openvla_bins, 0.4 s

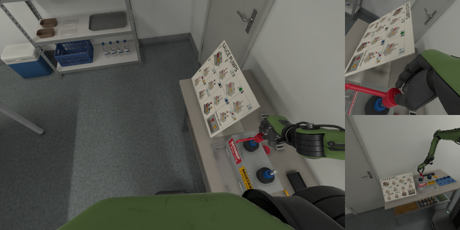R 360 74 650, 2 49 87, 12 -86 49, 9, tips 15 35 124, 23 60 125, 6 59 125, -10 40 66. Base. Camera 875, 0 -50 -87

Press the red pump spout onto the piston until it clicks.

128 130 130 127 123 129 28 128 128 128 128 128 128 128 128 128 128 128 128 128 128 128
